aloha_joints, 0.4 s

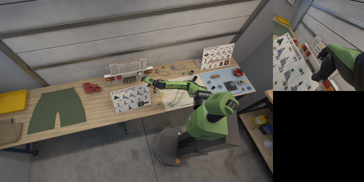R joints -4 43 118 -66 49, 506 -403 342, 32 -22 -92, 83 -41 38, 62, tips 14 9 125, 21 86 126, 4 86 125, -12 86 122. Torso joints 912. Base. Camera 450 340 1600, 9 -45 -89, -98 -19 0
[-0.073, 0.755, 2.056, -1.153, 0.857, 0.65, 0.014, 0.009, 0.125, 0.021, 0.086, 0.126, 0.004, 0.086, 0.125, -0.012, 0.086, 0.122, 0.912, 0.000, 0.000, 0.000]

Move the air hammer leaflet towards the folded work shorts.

[0.161, 0.647, 1.770, -1.231, 0.877, 0.65, 0.015, 0.008, 0.125, 0.021, 0.086, 0.126, 0.004, 0.086, 0.125, -0.012, 0.086, 0.122, 0.912, 0.000, 0.000, 0.000]
